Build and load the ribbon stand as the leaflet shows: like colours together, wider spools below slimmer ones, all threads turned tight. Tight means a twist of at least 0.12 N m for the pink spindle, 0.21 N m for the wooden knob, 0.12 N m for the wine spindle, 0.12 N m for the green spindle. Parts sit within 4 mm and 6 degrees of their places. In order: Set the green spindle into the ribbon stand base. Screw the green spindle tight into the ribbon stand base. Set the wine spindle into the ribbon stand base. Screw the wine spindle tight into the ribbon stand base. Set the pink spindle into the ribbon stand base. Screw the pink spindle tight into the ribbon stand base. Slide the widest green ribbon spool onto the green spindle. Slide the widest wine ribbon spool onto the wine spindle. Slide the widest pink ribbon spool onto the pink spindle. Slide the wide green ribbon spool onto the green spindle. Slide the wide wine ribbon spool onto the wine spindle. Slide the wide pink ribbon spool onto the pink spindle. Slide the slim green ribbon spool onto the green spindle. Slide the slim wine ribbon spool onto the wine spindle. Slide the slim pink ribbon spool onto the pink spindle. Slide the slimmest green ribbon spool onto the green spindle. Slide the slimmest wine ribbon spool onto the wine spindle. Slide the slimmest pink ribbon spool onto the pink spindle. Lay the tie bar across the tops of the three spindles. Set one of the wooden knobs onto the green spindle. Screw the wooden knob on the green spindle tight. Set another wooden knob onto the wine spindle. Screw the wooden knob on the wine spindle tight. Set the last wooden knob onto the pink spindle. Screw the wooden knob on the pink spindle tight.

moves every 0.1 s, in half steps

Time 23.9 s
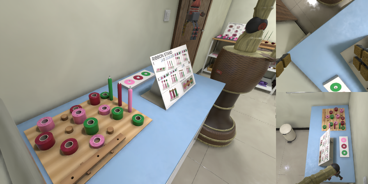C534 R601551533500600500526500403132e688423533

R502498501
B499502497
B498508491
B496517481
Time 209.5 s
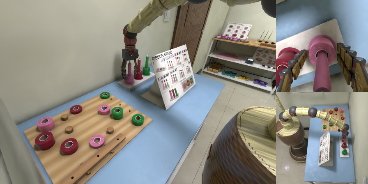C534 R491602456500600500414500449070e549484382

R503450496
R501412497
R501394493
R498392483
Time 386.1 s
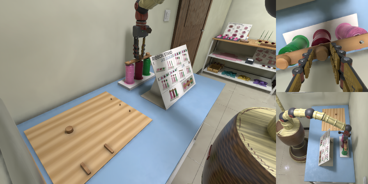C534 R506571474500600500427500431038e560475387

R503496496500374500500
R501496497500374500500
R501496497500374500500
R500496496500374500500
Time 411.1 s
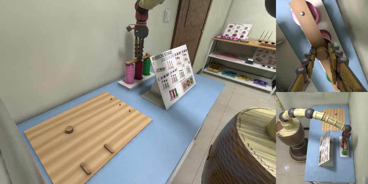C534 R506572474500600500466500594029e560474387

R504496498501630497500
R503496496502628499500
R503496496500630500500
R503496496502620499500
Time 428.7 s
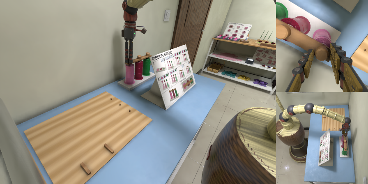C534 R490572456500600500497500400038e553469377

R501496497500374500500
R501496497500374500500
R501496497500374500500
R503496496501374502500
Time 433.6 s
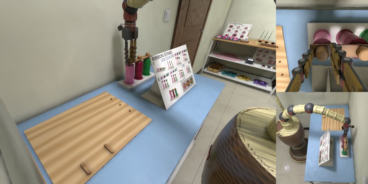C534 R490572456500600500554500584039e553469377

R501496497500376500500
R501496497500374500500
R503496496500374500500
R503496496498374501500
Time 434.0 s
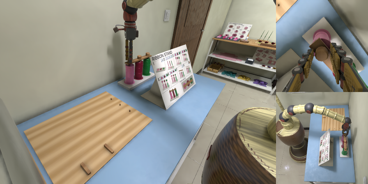C534 R490572456501600500469500595039e553469377

R503496496498374501500
R501496497501374502500
R501496497501374502500
R500496496500374500500
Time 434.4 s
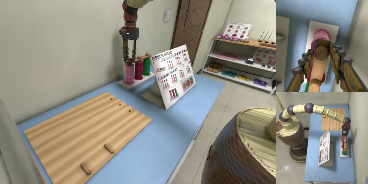C534 R490572456500600500406500535039e553468377

R501496497500374500500
R501498497500372500500
R503496496500372500500
R503496496500374500500
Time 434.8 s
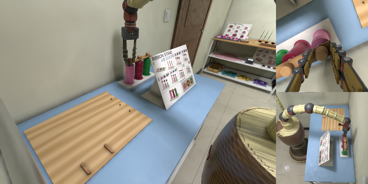C534 R490572456500600500414500448039e553468377

R501494497500374500500
R501496497500374500500
R501496497500374500500
R501496497500374500500
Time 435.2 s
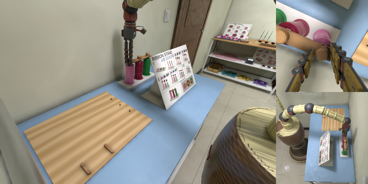C534 R490572456500600500486500401039e553469377

R501496497501374502500
R500496496501374502500
R503496496500374500500
R501496497500374500500
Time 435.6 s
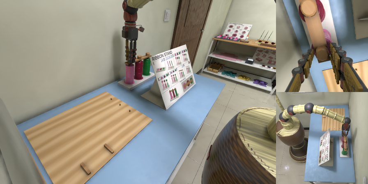C534 R490571456500600500569500427039e553468377

R501496497500374500500
R501496497500374500482
R503496496500374500500
R503496496500382500500
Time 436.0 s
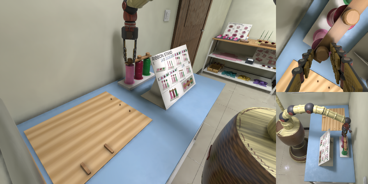C534 R490572456500600500600500508039e553469377

R500496496501424502500
R500496496501468502500
R501496497500494500500
hold
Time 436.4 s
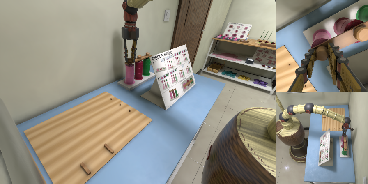C534 R490572456500600500591500541029e553468377

hold
hold
R501496497500550500490
R501496497500600500500
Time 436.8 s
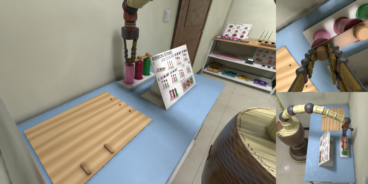C534 R490572456500600500595500531028e553469377

R501496497500626500500
R500496496500626500500
R500496496500626500500
R500496496500626500500
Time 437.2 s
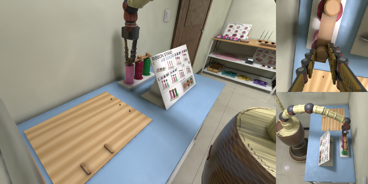C534 R490572456500600500584500446028e553468377

R500496496500626500500
R500496496499626498500
R500496496499626498500
R500496496500626500500
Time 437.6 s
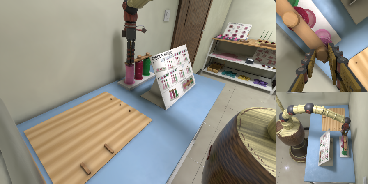C534 R490572456500600500510500401028e553468377

R500496496500628500500
R500496496500628500500
R500496496500626500500
R500494496500626500500
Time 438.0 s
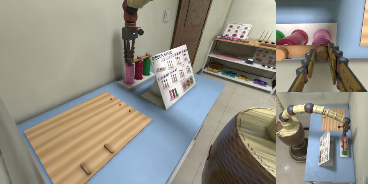C534 R490572456500600500429500430028e553468377

R500494496500626500500
R500494496500626500500
R500494496500626500500
R500494496500628500500
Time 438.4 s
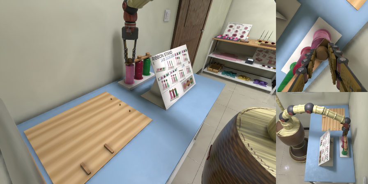C534 R490572456500600500401500511028e553468377

R500494496500628500500
R500494496500626500500
R500494496500626500500
R500494496500626500500
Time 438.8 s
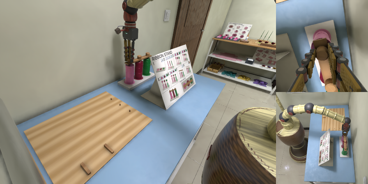C534 R490572456500600500447500585028e553468377

R500494496500626500500
R500494496500626500510
R500494496500626500500
R500494496500618500500
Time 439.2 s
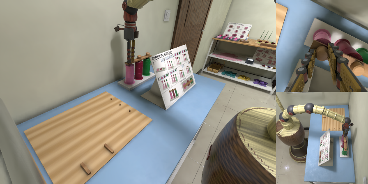C534 R490572456500600500533500595028e553468377

R501494497500578500500
R501494497500532500500
hold
hold
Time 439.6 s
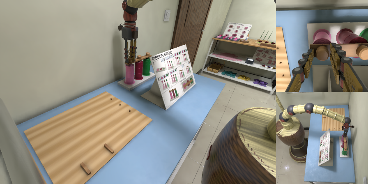C534 R490572455500600500563500578038e553469377

hold
R501496497
hold
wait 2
R501496497500450500500
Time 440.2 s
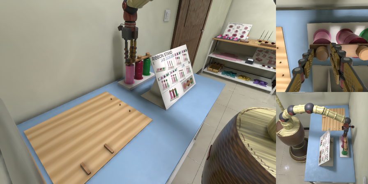C534 R490572456500600500561500579038e553469377

R501496497500402500500
R501496497500376500500
R502496495500374500500
R502496495501374502500
